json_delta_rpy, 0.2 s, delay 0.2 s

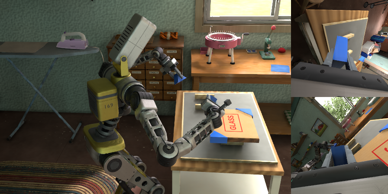R 421 -265 191, 55 84 1, 68 -44 -59, 32. L 487 154 139, 47 -48 -74, 42 -62 66, 33. Base. Camera -549 -1499 975, 39 81 -44, 89 -45 -3

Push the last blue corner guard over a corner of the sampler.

{"right": {"position": {"x": 7.4, "y": -48.7, "z": -5.5}, "rotation": {"roll": 2.8, "pitch": 3.2, "yaw": -3.2}, "grip": 0.00}, "left": {"position": {"x": -5.6, "y": -45.1, "z": -1.2}, "rotation": {"roll": -2.4, "pitch": -1.4, "yaw": -1.6}, "grip": 0.21}}
